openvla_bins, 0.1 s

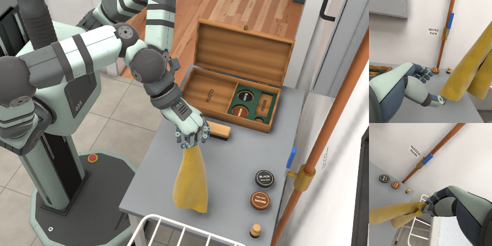R 10 35 896, -1 63 78, 80 47 -37, 0, tips 14 35 106, 18 49 105, 4 45 107, -11 40 103. L 20 45 1116, 0 100 -8, -100 0 -1, 56, tips 12 -5 105, 18 -73 105, 3 -73 105, -11 -74 102. Base. Camera 1049, 1 -62 -78

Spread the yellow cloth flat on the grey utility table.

128 128 128 128 128 128 0 128 128 128 128 128 128 128 128 128 128 128 128 126 133 124 128 123 121 177 128 128 128 128 128 128 128 128 128 128 128 128 128 128 128
